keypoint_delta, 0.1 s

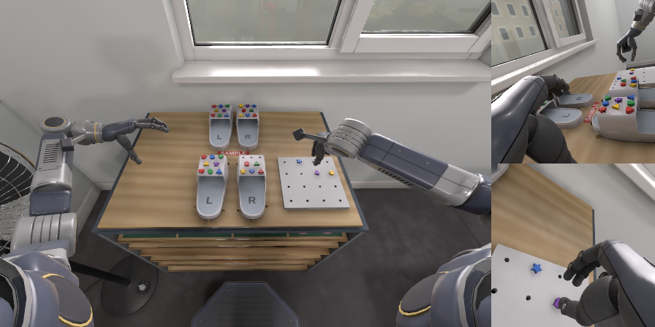R 238 507 419, 0 100 1, 26 -1 97, 22, tips 15 28 124, 24 66 126, 6 65 125, -10 40 66, -21 39 59. L -298 465 433, 65 76 -8, -67 53 -52, 96, tips 15 23 117, 21 -116 118, 4 -117 119, -12 -117 115, -28 -114 95. Base. Head 0 52. Camera 622, 0 79 61, 100 0 0

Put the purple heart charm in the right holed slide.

R521531499498499495504499502t501500500i500500499m500500500r500500500l499500500 L500500500503498503497503498t500500500i500499499m500500500r500500500l500500500
